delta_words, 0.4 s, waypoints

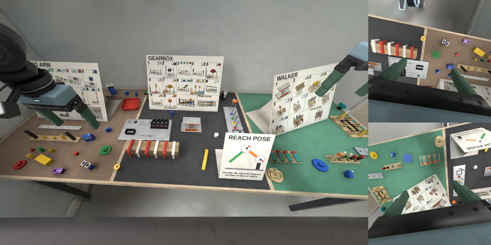R 463 211 304, 1 100 0, -100 1 0, 110. L -326 282 242, 1 100 1, -100 1 10, 110. Base. Head 0 49. Camera 1307, 0 76 66, 100 0 0

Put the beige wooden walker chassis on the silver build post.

R right 0 L right 0 B530431490
